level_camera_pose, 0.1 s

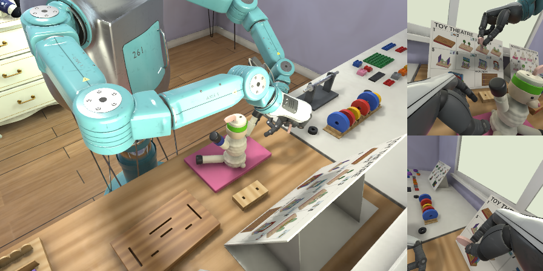R 215 481 555, 15 90 41, 95 -2 -30, 0, tips 15 39 124, 16 55 126, 7 45 63. L 174 608 682, -69 57 -45, -55 0 84, 27, tips 15 -18 124, 15 -76 125, 7 -43 74. Base. Camera 1460, -1 68 73, 100 2 0
R554620389515590541595498470000t500500500i500500500m500500500 L543652420431557455445500584027t500500500i500500500m500500500 B500500500

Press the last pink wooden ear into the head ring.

R550618393523589539589498454000t502514495i502486495
